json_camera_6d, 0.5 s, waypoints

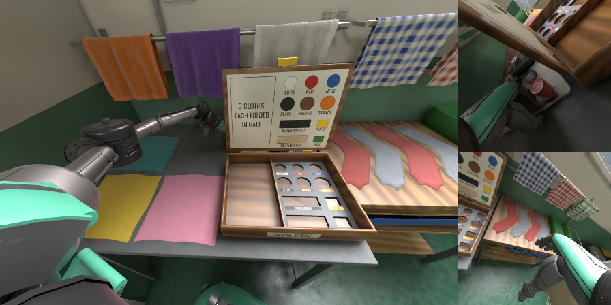R 498 48 125, 6 74 68, 43 -63 65, 96, tips 15 -12 123, 21 106 124, 4 106 125, -13 107 122, -28 104 102. L 11 -39 739, 11 64 76, -99 8 7, 17, tips 15 -30 124, 21 -62 125, 4 -62 125, -12 -64 122, -28 -66 109. Base. Head 26 35. Camera 490, -6 -74 -68
{"right": {"position": [0.498, 0.048, 0.125], "rotation": [-0.900, -0.253, 0.355, 0.432, -0.629, 0.646], "gripper": 0.096, "thumb": [0.015, -0.012, 0.123], "index": [0.021, 0.106, 0.124], "middle": [0.004, 0.106, 0.125], "ring": [-0.013, 0.107, 0.122], "little": [-0.028, 0.104, 0.102]}, "left": {"position": [0.011, -0.039, 0.739], "rotation": [0.017, 0.761, -0.649, -0.994, 0.081, 0.069], "gripper": 0.017, "thumb": [0.015, -0.030, 0.124], "index": [0.021, -0.062, 0.125], "middle": [0.004, -0.062, 0.125], "ring": [-0.012, -0.064, 0.122], "little": [-0.028, -0.066, 0.109]}, "base": [0.000, 0.000, 0.000], "head": [0.451, 0.619]}

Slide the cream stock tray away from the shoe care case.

{"right": {"position": [0.498, 0.048, 0.126], "rotation": [-0.900, -0.253, 0.355, 0.432, -0.629, 0.646], "gripper": 0.096, "thumb": [0.015, -0.012, 0.123], "index": [0.021, 0.106, 0.124], "middle": [0.004, 0.106, 0.125], "ring": [-0.013, 0.107, 0.122], "little": [-0.028, 0.104, 0.102]}, "left": {"position": [0.010, -0.037, 0.741], "rotation": [0.016, 0.760, -0.650, -0.994, 0.080, 0.069], "gripper": 0.004, "thumb": [0.015, -0.037, 0.124], "index": [0.021, -0.055, 0.125], "middle": [0.004, -0.055, 0.125], "ring": [-0.012, -0.055, 0.122], "little": [-0.028, -0.056, 0.109]}, "base": [0.000, 0.000, 0.000], "head": [0.450, 0.619]}
